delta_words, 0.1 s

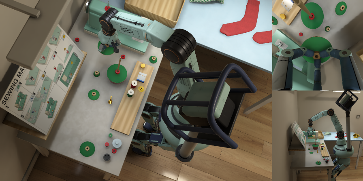R 54 1420 734, -1 100 1, -100 -1 6, 16, tips 0 -19 132, 12 7 132, -13 7 132. Base. Camera 1637, 13 93 33, 99 -14 0

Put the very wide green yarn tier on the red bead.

R right 24 up 40 near 20 ccw 2 close 15t500506496i490494493m510494493
